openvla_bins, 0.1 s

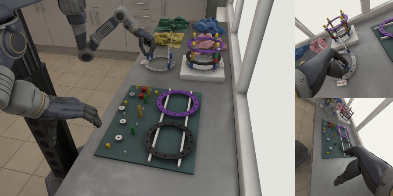R -196 87 591, 4 79 62, 75 -43 50, 96, tips 15 -12 123, 21 106 124, 4 106 125, -13 107 122, -28 104 102. L 3 -238 1187, 9 89 46, -99 10 -1, 4, tips 14 -35 124, 23 -53 126, 7 -55 125, -10 -43 56, -22 -41 51. Base. Camera 641, -4 -79 -62

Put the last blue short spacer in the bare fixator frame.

128 128 128 128 128 128 255 128 128 128 128 128 128 128 128 128 128 128 128 128 128 128 128 132 131 125 129 128 0 128 128 128 128 128 128 128 128 128 128 128 128 128 128 128 128 128 128
